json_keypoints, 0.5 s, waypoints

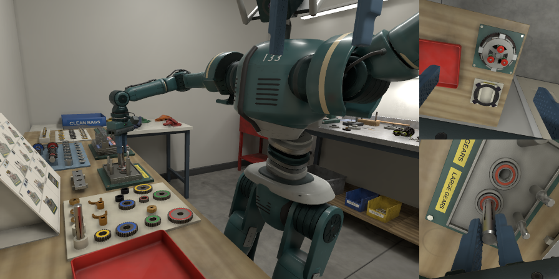R 368 -500 99, 0 0 -100, 76 65 0, 16. L 289 300 433, 0 0 -100, 0 100 0, 110. Base. Camera 564 515 379, -50 -83 -23, -86 51 3
{"right": {"points": [367.5, -499.6, 219.3, 353.7, -511.7, 99.3, 381.4, -488.0, 99.3]}, "left": {"points": [288.8, 300.3, 553.1, 288.8, 365.3, 433.0, 288.8, 235.3, 433.1]}, "base": [0.0, 0.0, 0.000]}

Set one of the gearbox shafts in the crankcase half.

{"right": {"points": [368.1, -499.6, 213.8, 360.7, -506.6, 93.9, 375.9, -493.6, 93.8]}, "left": {"points": [288.7, 300.2, 553.1, 288.7, 365.2, 433.1, 288.8, 235.2, 433.1]}, "base": [0.0, 0.1, 0.000]}
